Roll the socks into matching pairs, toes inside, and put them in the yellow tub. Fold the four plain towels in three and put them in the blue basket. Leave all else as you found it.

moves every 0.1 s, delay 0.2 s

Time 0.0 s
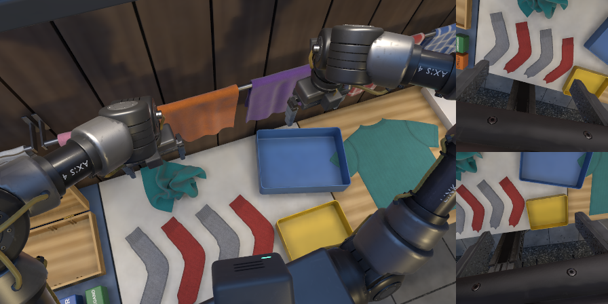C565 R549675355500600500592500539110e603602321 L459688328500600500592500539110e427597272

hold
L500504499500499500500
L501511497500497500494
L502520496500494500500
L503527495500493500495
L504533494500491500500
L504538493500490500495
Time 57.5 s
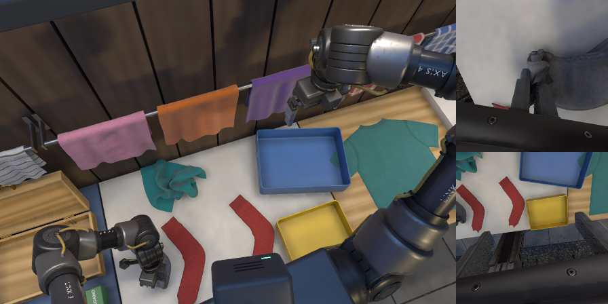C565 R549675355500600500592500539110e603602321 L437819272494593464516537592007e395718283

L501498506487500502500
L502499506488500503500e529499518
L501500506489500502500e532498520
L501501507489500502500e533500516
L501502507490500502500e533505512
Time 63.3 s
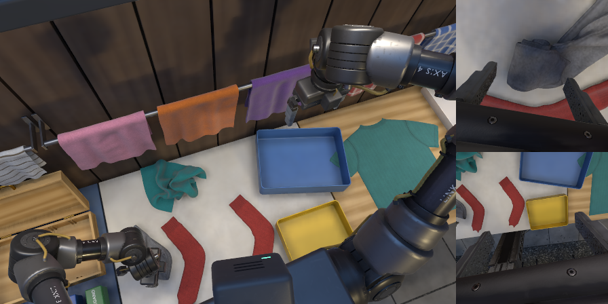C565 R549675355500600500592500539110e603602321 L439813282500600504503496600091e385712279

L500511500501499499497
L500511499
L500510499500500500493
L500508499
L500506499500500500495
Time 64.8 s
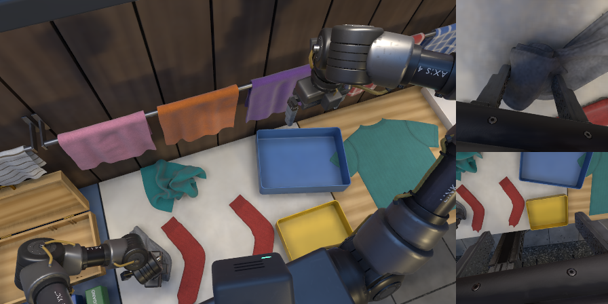C565 R549675355500600500592500539110e603602321 L440822281500600506498494600053e386718275

L500500497501500500500
L500500497501500500497
L500500497501500500500
L501500498501500500500
hold
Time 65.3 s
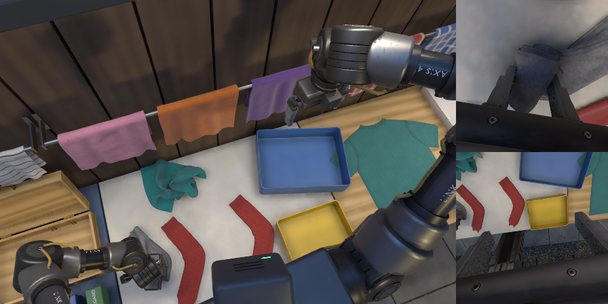C565 R549675355500600500592500539110e603602321 L440822280500600508498492600042e385719274

hold
L500500500
L500500500500500500505
hold
hold
L500500500500500500496
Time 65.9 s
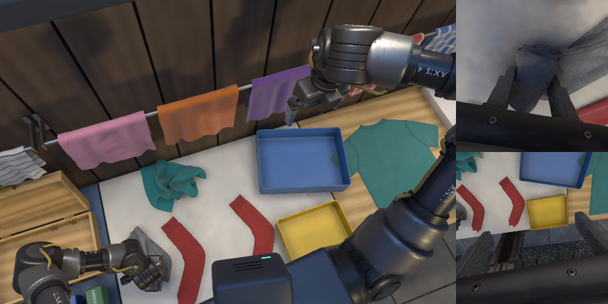C565 R549675355500600500592500539110e603602321 L440822279500600509498491600043e385719273

hold
hold
hold
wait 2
L500500500498500500497
L500500501496500500490
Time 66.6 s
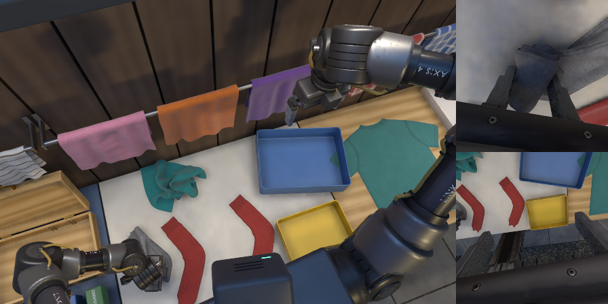C565 R549675355500600500592500539110e603602321 L440822279500600508498492600043e385719273

L500500502494500500500
L500500503493500500497
L500500503491500500500
L499499503491500500495
L499499503490500500500
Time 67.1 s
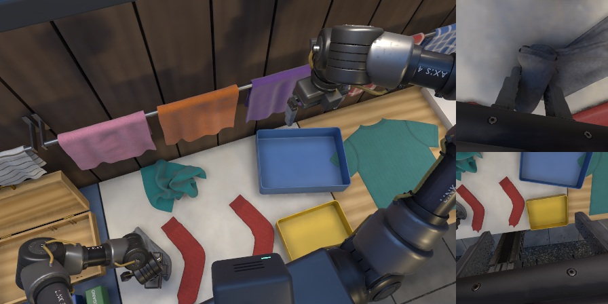C565 R549675355500600500592500539110e603602321 L440822280500600501498499600031e387718276

L499499502490499500497
L500499502489499499500
L500499502489498499495
L500499503489498500500
L499498503489498500495
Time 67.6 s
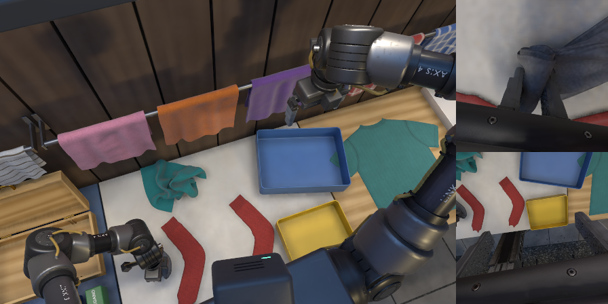C565 R549675355500600500592500539110e603602321 L440822281500599484497516599023e391716282

L499498503489499500500
L499499503490499500497
L499499503491499500500
L500499503492498499500
L500499503491497498500
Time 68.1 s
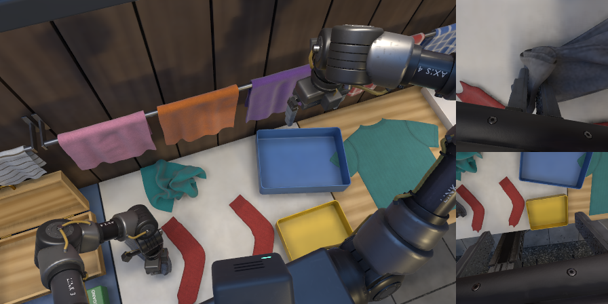C565 R549675355500600500592500539110e603602321 L440821283501594466495534594012e397715287

L500499503489495497500
L499498504488494497500
L499498505487492498500
L499498505487492498500
L500498505487492498500
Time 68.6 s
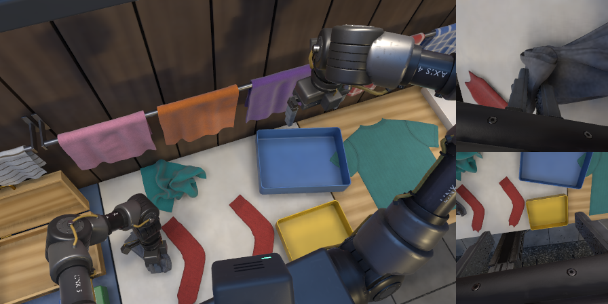C565 R549675355500600500592500539110e603602321 L439820284508587451490550586012e403716290

L500498504490493499500
L500499503492495500500
hold
L500500501498499500500
hold
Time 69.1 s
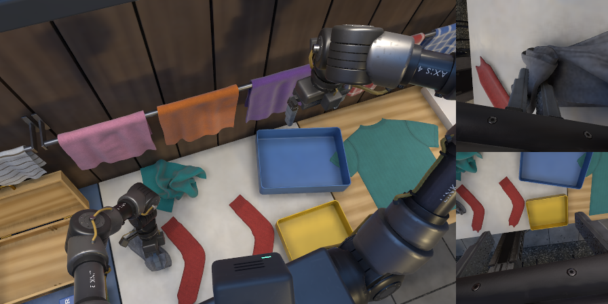C565 R549675355500600500592500539110e603602321 L439819287517575436481566573011e413720294

hold
hold
L500499501501500500504
L500498502502500501512
L499497502503500501500
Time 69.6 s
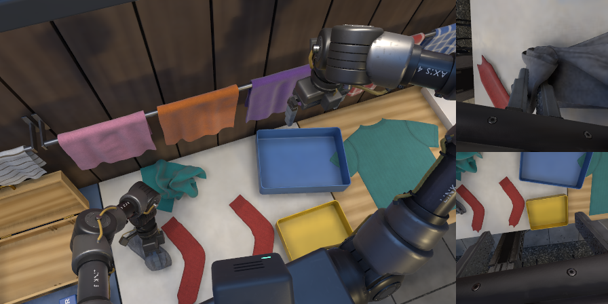C565 R549675355500600500592500539110e603602321 L439819287517574435481567572011e415720294

L499496503503500501518
L499497503504500501500
L500497504504500501507
L498498503505500501500
L498498504506500501507
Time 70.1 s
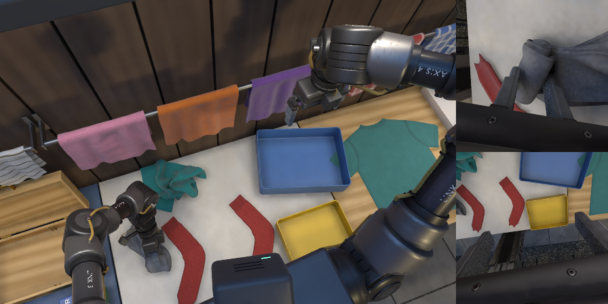C565 R549675355500600500592500539110e603602321 L439818288516578439480563575038e411718294

L498498505507500502500
L499498506508500502506
L499498505509500502500
L499498504509500502505
L499498502510499503500
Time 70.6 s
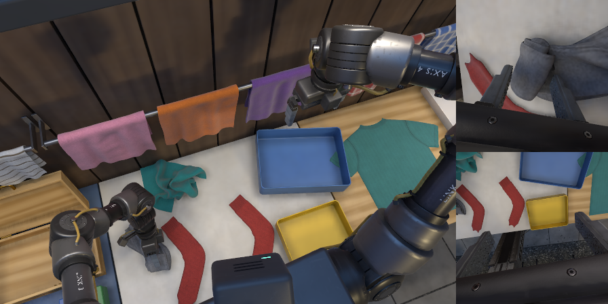C565 R549675355500600500592500539110e603602321 L438817291514585449478553582052e404715292

L499497502512498503505
L499496501513497504500
L499496500513496504500
L499496500513496504500
L500495500513496504503
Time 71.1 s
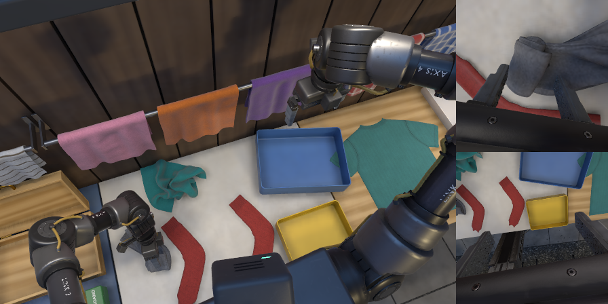C565 R549675355500600500592500539110e603602321 L438815292509594467473535590062e395712287

L500495499512496504500
L501495497512496504500
L501496496511496504500
L501496495510496504500
L501496496509497503500
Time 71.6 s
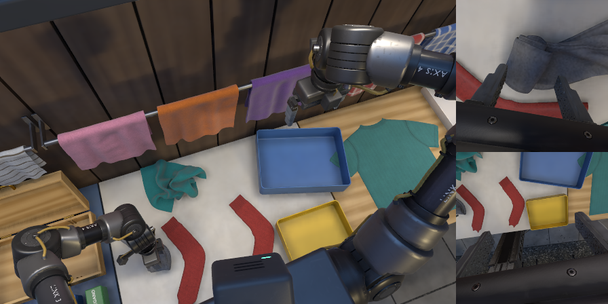C565 R549675355500600500592500539110e603602321 L438813291504599488465512593065e387711281

L501497497507498502504
hold
hold
L500500500500500500497
hold
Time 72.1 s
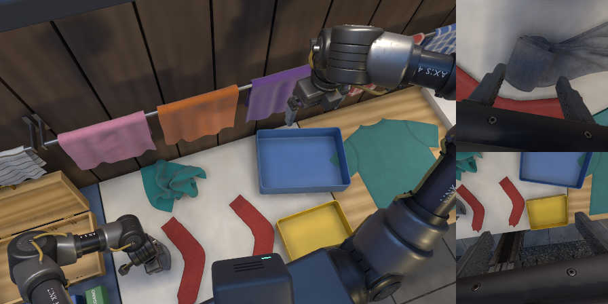C565 R549675355500600500592500539110e603602321 L438812290501600500461500592069e385712278

hold
hold
hold
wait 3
L500502498501504501500
L500505497502508501500
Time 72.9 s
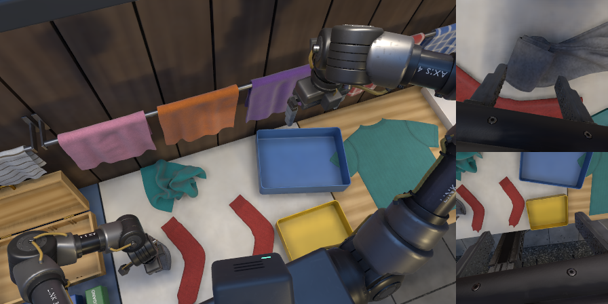C565 R549675355500600500592500539110e603602321 L438812290501600500461500592066e385712278

L501509495503512501503
L501511494504514501497
L502511494504513501500e501505497
L501511496503510501495
L500511499503506501500
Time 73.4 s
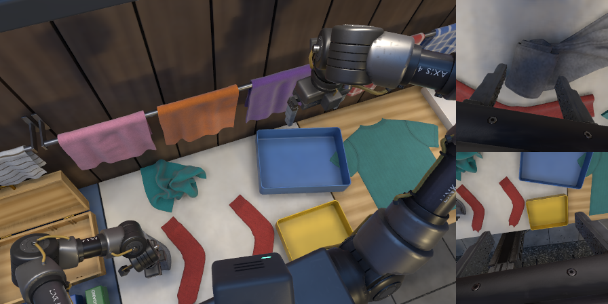C565 R549675355500600500592500539110e603602321 L438815288499600504477496597065e385714277

L500511499
L500510500502500500500
L500509500502500500496
L500508500502500500500
L500505500
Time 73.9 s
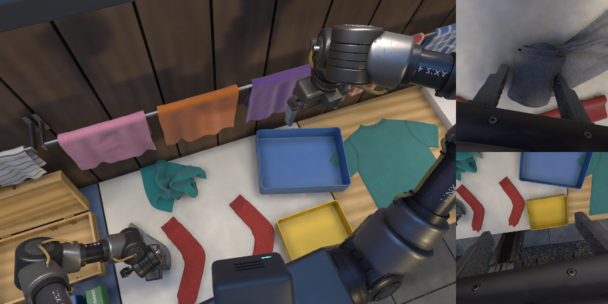C565 R549675355500600500592500539110e603602321 L439821287498600509484491598058e386717276

L500503500501500500500
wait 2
L500500500500500500497
L500500500500500500507
L500500500500500500490
L500500501
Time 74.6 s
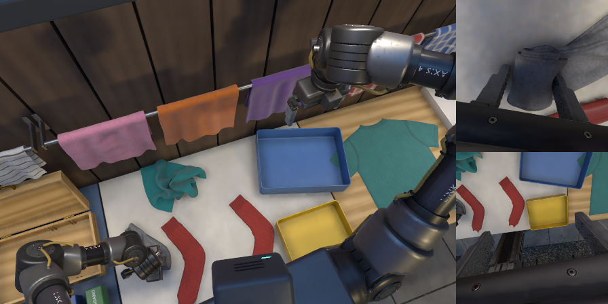C565 R549675355500600500592500539110e603602321 L439823287498599510484489598058e386719274

L500500502500500500496
hold
L499499502499500500496
L499499502498500500500
L500498503496500499497
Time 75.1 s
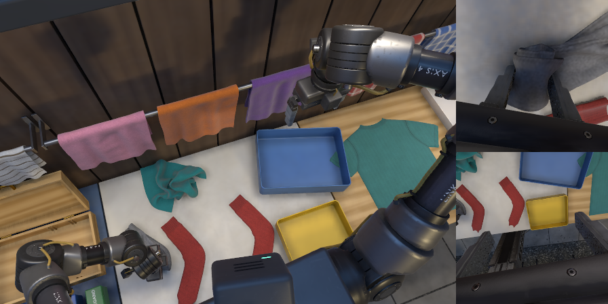C565 R549675355500600500592500539110e603602321 L439823288498599510484489598045e386719274

L500497502494500499500
L500496502491500499497
L500496502490500499500
L500496503490500498497
L499496502491500498500
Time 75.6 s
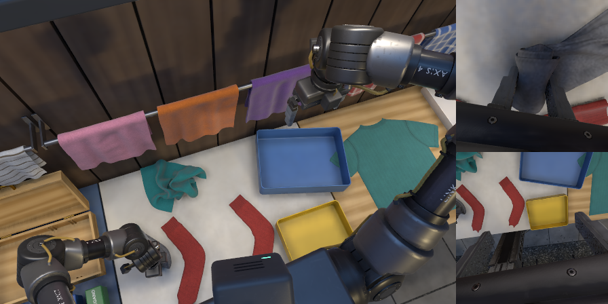C565 R549675355500600500592500539110e603602321 L438821289500600500484500599036e388716279

L499496502491499499497
L499496502491499499500
L500496502491498499496
L499497502492498499500
L500497502492498498494
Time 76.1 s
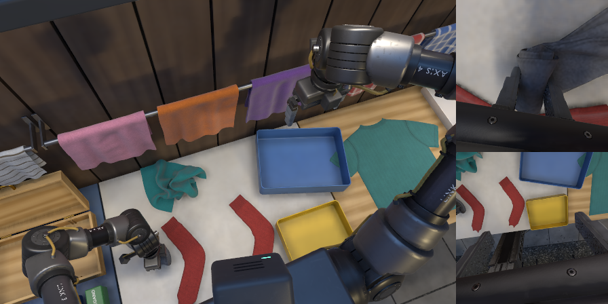C565 R549675355500600500592500539110e603602321 L438819290502599486484514598030e391714282

L500497502493498498500
L499498502494497498493
L499498501495497499500
L499499501496497499497
L499499502496497499500
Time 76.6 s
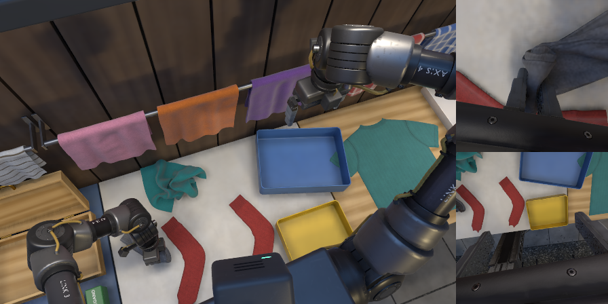C565 R549675355500600500592500539110e603602321 L438818291506596473480528594014e393713285

L499499503495495499500
L498498503494493499500
L497498504493491498500
L496498505492489497496
L496498506492486496509
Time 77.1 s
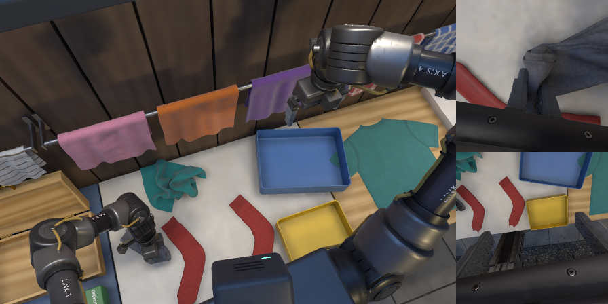C565 R549675355500600500592500539110e603602321 L437817292511593465473537589012e395713286

L495499505492485496500
L494499506493485497500
L494500506493485497500
L493500507494484496500
L492502507494484495500
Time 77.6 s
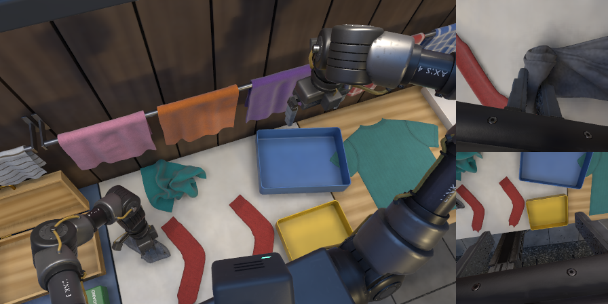C565 R549675355500600500592500539110e603602321 L435817295525587457456549575013e395715285

L492502507494485495500
L494503505495488496500
L495502504497490497500
L497501502498494498500
hold
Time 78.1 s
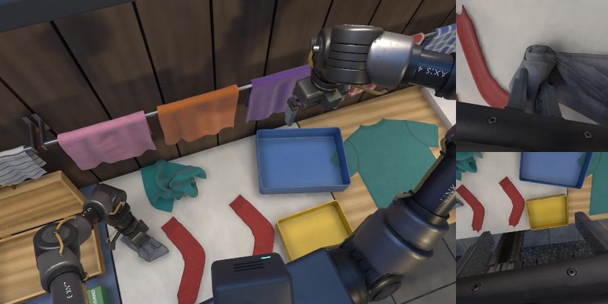C565 R549675355500600500592500539110e603602321 L431817298541580457444559558013e396718284

hold
hold
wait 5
L502500498499500499500
L504500496
L506500494498501498500
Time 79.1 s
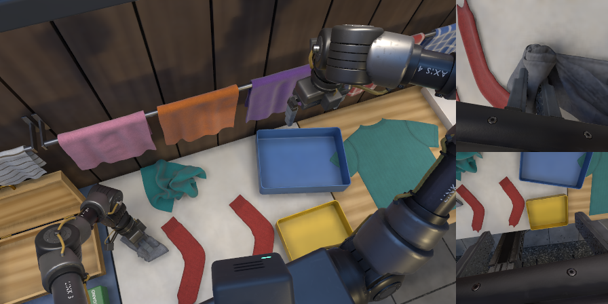C565 R549675355500600500592500539110e603602321 L431818299545579458442562554013e396718284

L506500493497501497500
L507500492497502497500
L508500491497502497500
L508500491497501497500
L507500491497501497500
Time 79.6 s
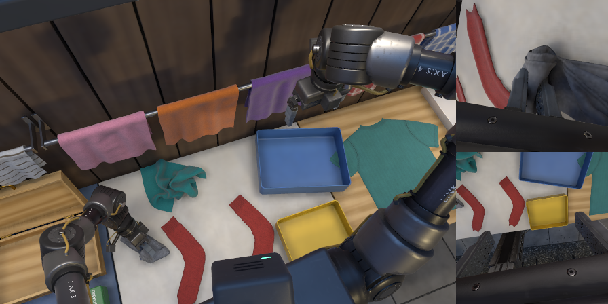C565 R549675355500600500592500539110e603602321 L434818296547575454446566552013e398720285

L506499493497501497500
L505500495
L503500497499500499500
hold
hold
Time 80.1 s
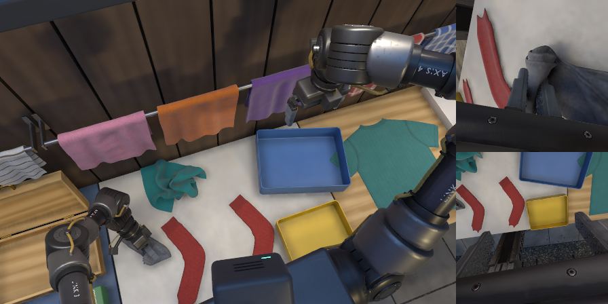C565 R549675355500600500592500539110e603602321 L437818292550571450450570550013e400721285

hold
L500499501501500500504
L499499502501499501511
L498498502502498503500
L497498501502498504511
L497498502503498503500
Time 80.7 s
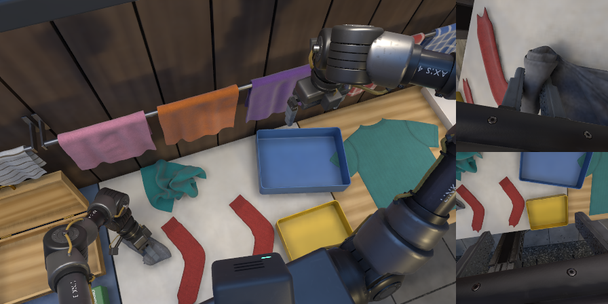C565 R549675355500600500592500539110e603602321 L437818292549572452448569550024e398721284

L497498502504498503507
L497498503505499504500
L496498503506500505507
L497498504507500506500
L496499504507500507506
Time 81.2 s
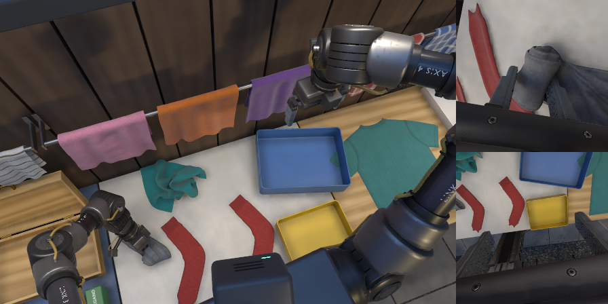C565 R549675355500600500592500539110e603602321 L435817294545579458442561554046e391719280

L497499504507500508500
L497498503507500509506
L498497502508499509500
L498497500509499509506
L499497499509499510500
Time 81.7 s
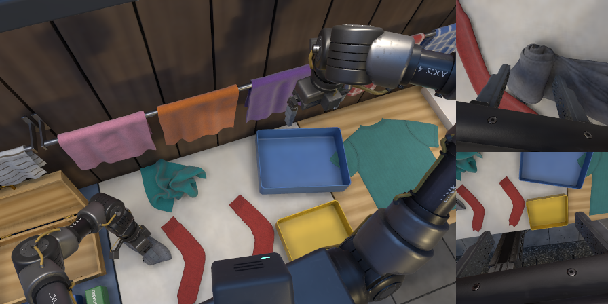C565 R549675355500600500592500539110e603602321 L434816295534588468435547560058e387716277

L500496499509498510504
L501496500509498510500
L501496499509498510504
L502497498508498510500
L503497497508498509500
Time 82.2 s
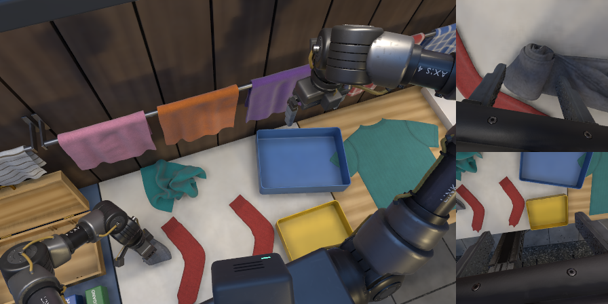C565 R549675355500600500592500539110e603602321 L433814295517597485427523564072e381715272

L505498495508498509500
L506498494507498509504
L506498495506499507500
L504498497504499505500
L502500498502499503500
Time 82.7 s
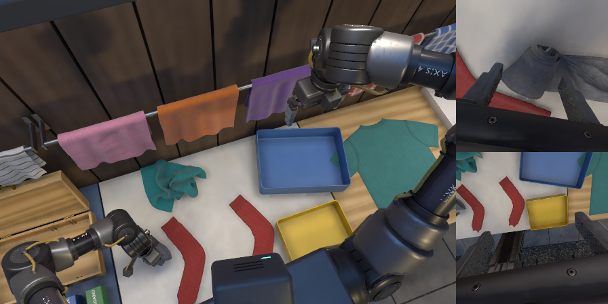C565 R549675355500600500592500539110e603602321 L436813293503600498423504563076e383716273

L501500499
hold
hold
hold
L500503501502500502500
L499506503503500504500
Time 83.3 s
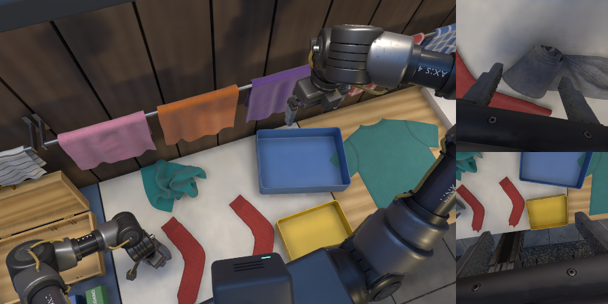C565 R549675355500600500592500539110e603602321 L436813293500600500422500563076e384717274

L499509504504500506500
L498509505505500507500
L499508505505500506500
L498506504504500504500
L498503504
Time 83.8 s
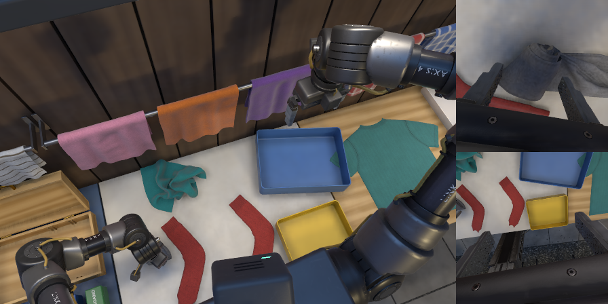C565 R549675355500600500592500539110e603602321 L436816295491599507423489562076e388720276

L497501504501500501500
L496500505
L494500505
L494500505
L493500505
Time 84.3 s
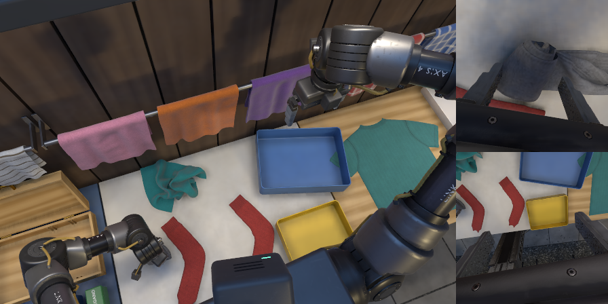C565 R549675355500600500592500539110e603602321 L434817297489599509423486562076e388720276

L493500504
L492500504
L493500505
L492500506
L492500507
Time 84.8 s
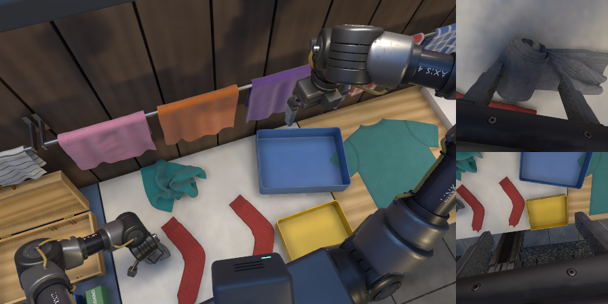C565 R549675355500600500592500539110e603602321 L431817299489599509423486562076e387719275

L491499507
L491499508
L490499508
L490500507
L491500507
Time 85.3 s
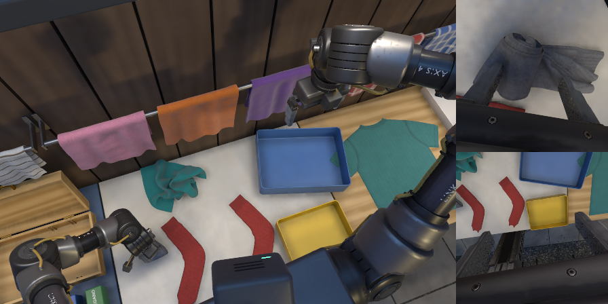C565 R549675355500600500592500539110e603602321 L426817303489599509423486562076e385717275

L492500507
L493499506
L495499504
L496500503
L497500502
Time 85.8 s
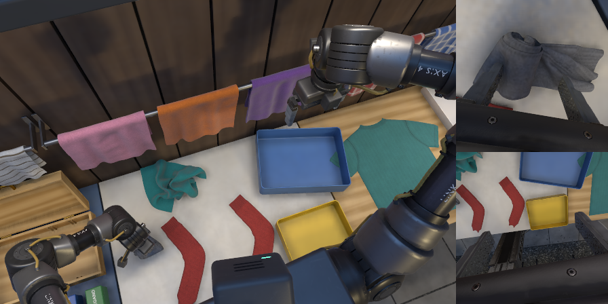C565 R549675355500600500592500539110e603602321 L422817306489599509423486562076e383715274

hold
hold
hold
L501496499501500501503
L502492497
L502490496501500502500
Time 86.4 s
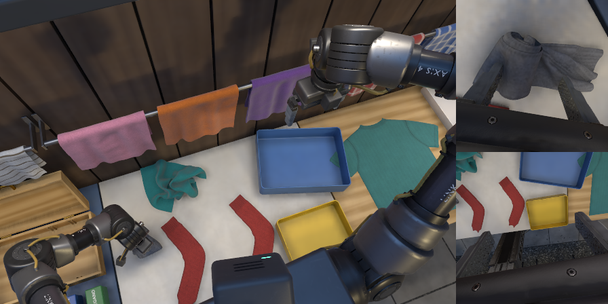C565 R549675355500600500592500539110e603602321 L421816306489599509423486562076e383715274

L503490495502500502500
L504494494502500502503
L505498492502500503496
L507501492502500503500
L508502492502500503500
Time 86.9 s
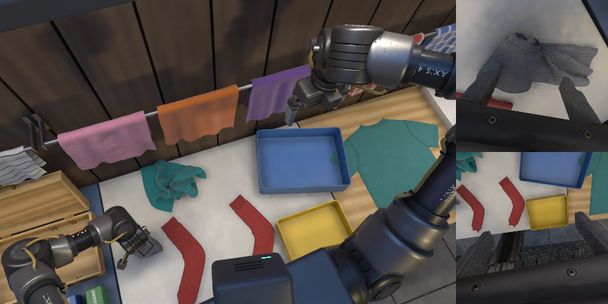C565 R549675355500600500592500539110e603602321 L423813304485598512423481561075e383714275

L507502493502500503500
L505502494
L502505496501500502500
L501508498502500502500
L500512500502500502500
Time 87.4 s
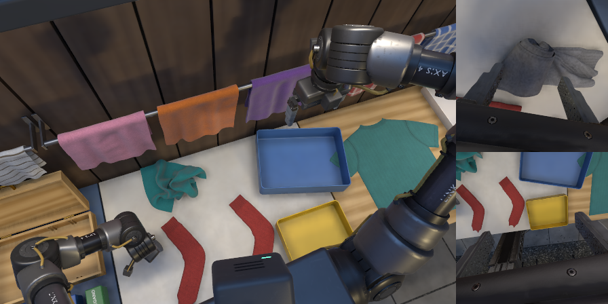C565 R549675355500600500592500539110e603602321 L426814301481597515424476561075e386717276

L500513500
L500513500501500501500
L500510499501500501503
L501507499500500500503
L501504499499500499493
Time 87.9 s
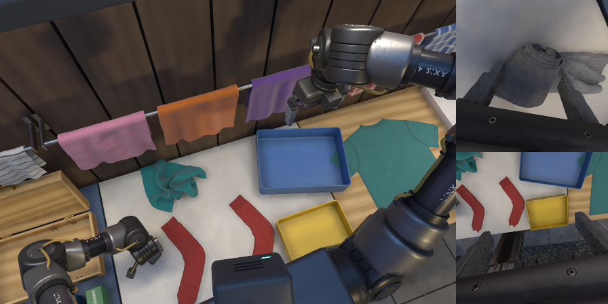C565 R549675355500600500592500539110e603602321 L426820301479596517425473560075e388720275

L500504500498500498500
L500504500498500497491
L500503500497500496500
L500503499497500496492
L501502499497500496500
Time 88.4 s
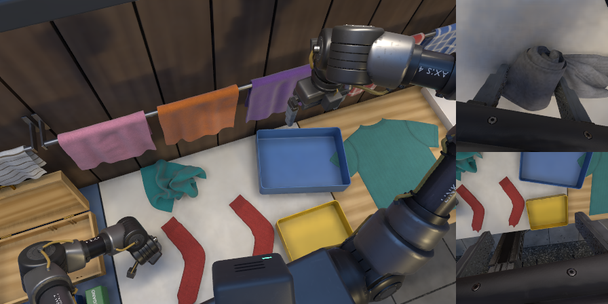C565 R549675355500600500592500539110e603602321 L427821300483598514424478561061e387721274

L501501499497500496496
L501500499497500497500
L501500499497500497493
L502499498498500497500
L502499498498500497494
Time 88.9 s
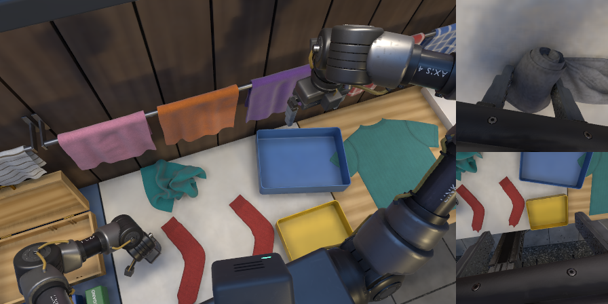C565 R549675355500600500592500539110e603602321 L427822300488599509423485562044e386720273

L503499498498500497500
L503499498498500497493
L503498498497500497500
L503498498497500496492
L502499498495500494500
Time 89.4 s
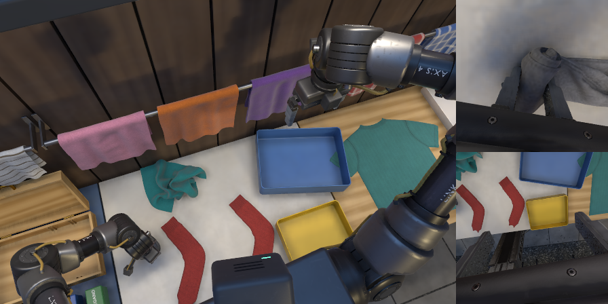C565 R549675355500600500592500539110e603602321 L428821299494600506422491563030e385719272

L501500498494500492493
L501499499492500490500
L501499499491500489495
L501499499491500489500
L501499499493500491500
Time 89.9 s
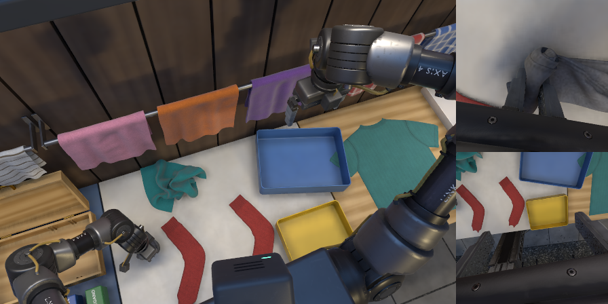C565 R549675355500600500592500539110e603602321 L429821298506600495422508563014e383718272

L501499499496500495500
hold
L500500499499500500496
L500500500500500500508
hold
